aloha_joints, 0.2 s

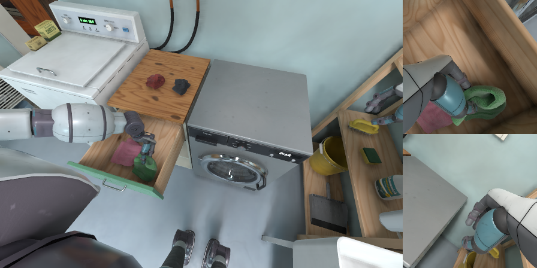R joints 22 61 4 119 58 -68 15, 630 -439 1081, 16 3 -99, 97 18 17, 27, tips 21 34 153, 30 82 154, 6 82 154. L joints 54 71 -83 106 64 -61 42, 368 404 692, -68 0 -73, -73 0 68, 10, tips 20 -34 155, 30 -66 155, 6 -64 154. Torso joints 531. Base. Head 17 58. Camera 141 20 1492, 50 15 -85, 30 -96 0
[0.936, 1.233, -1.445, 1.852, 1.110, -1.057, 0.725, 0.09, 0.020, -0.034, 0.155, 0.030, -0.066, 0.155, 0.006, -0.064, 0.154, 0.388, 1.067, 0.070, 2.070, 1.004, -1.182, 0.256, 0.22, 0.021, 0.034, 0.153, 0.030, 0.082, 0.154, 0.006, 0.082, 0.154, 0.531, 0.000, 0.000, 0.000, 0.300, 1.018]

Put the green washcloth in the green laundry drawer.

[0.946, 1.189, -1.442, 1.784, 1.153, -1.084, 0.682, 0.00, 0.022, -0.052, 0.150, 0.030, -0.059, 0.152, 0.006, -0.060, 0.153, 0.387, 1.067, 0.071, 2.071, 1.004, -1.181, 0.256, 0.22, 0.021, 0.035, 0.153, 0.030, 0.082, 0.154, 0.006, 0.081, 0.155, 0.531, 0.000, 0.000, 0.000, 0.298, 1.017]
